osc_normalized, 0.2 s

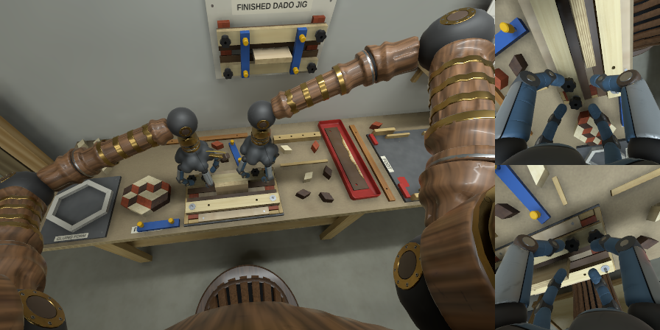R 537 -104 92, -1 0 -100, -92 -38 1, 72, tips 0 -46 179, 46 1 178, 1 46 179, -46 0 179. L 535 115 94, -1 -1 -100, -87 -49 1, 72, tips 0 46 179, 46 0 179, 0 -46 178, -46 0 179. Base. Camera 108 -9 784, 55 -7 -83, -13 -99 0

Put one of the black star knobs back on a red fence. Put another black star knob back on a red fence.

[0.074, 0.022, -0.004, -0.003, 0.000, 0.171, 0.26, 0.000, 0.000, 0.000, 0.000, 0.000, 0.000, 0.000, 0.000, 0.000, 0.000, 0.000, 0.000, 0.080, -0.025, -0.003, 0.011, -0.004, 0.497, 0.26, 0.000, 0.000, 0.000, 0.000, 0.000, 0.000, 0.000, 0.000, 0.000, 0.000, 0.000, 0.000, 0.000, 0.000, 0.000]
